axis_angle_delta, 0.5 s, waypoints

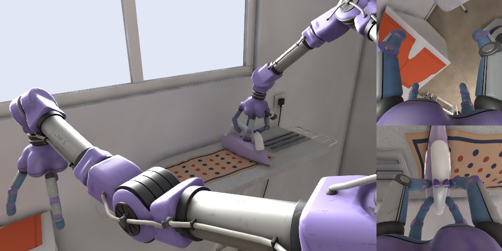R 657 -522 998, 26 -2 -97, 86 47 22, 53, tips 0 -37 176, 35 0 176, 0 35 176, -35 0 176. L 800 300 1043, 7 0 -100, -35 -94 -3, 195, tips 0 110 179, 110 0 179, 0 -110 179, -110 0 179. Camera 91 510 1491, 63 -69 -36, -75 -66 -4

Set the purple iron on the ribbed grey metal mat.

right position: 0.0 0.0 0.0; rotation: -0.15 -0.99 -0.08 0.2; gripper: 5.6; thumb: 0.0 -0.1 0.2; index: 0.2 0.0 0.3; middle: 0.0 0.2 0.3; ring: -0.2 0.0 0.3
left position: 0.0 0.0 0.0
